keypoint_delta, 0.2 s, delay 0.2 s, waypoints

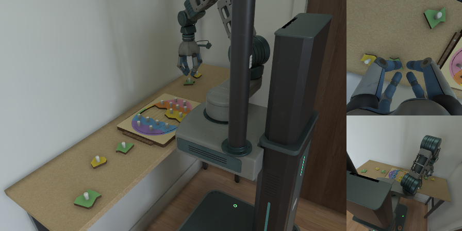R 40 570 1340, 0 100 -1, -89 -1 -45, 24, tips 0 -22 157, 21 0 157, 0 21 158, -22 0 158. Base. Camera 1454, -4 52 85, 100 8 0

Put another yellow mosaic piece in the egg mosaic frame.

R531506590480500518519501489t500499500i501500500m500501500r500500500 B500500500
